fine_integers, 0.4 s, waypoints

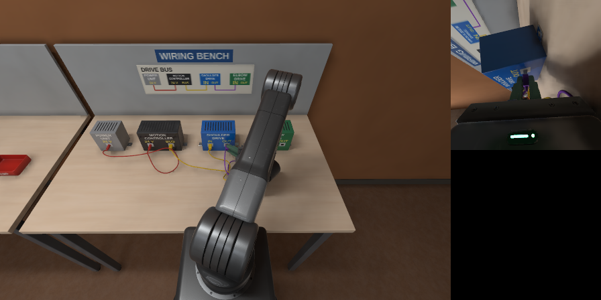R 573 -20 52, 68 71 -16, -21 -2 -98, 12. Base. Head 0 48. Camera -89 -1 777, 67 0 -74, 0 -100 0
57290,-2029,5187,-15795,7591,-4612,1179,0,0,0,-5,8371

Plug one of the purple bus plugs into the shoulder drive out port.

57819,-2001,5083,-15719,7609,-4605,46,21,30,0,119,8303
